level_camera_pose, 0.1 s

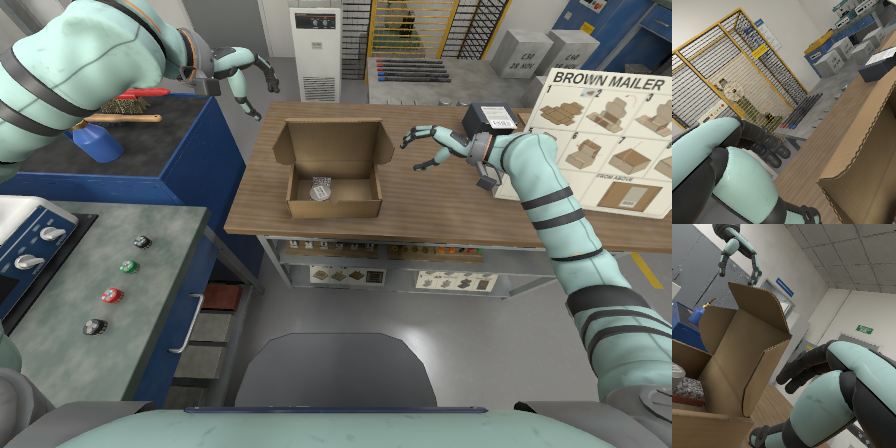R 174 351 408, -64 74 20, -56 -62 55, 46, tips 12 10 105, 18 69 105, 4 69 105. L -132 228 415, 27 94 23, -42 33 -85, 52, tips 13 -7 104, 18 -72 105, 3 -72 105. Base. Head 0 50. Camera 1355, 0 84 53, 100 0 0
R544588352436574520444438555046t500500500i500500500m500500500 L467557354527594523458533415052t500500500i500500500m500500500 B500500500 E500500

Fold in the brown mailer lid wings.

R545585356436573525455438565053t500496500i500504500m500504500 L462562355541587526460543419055t500502500i500498500m500498500
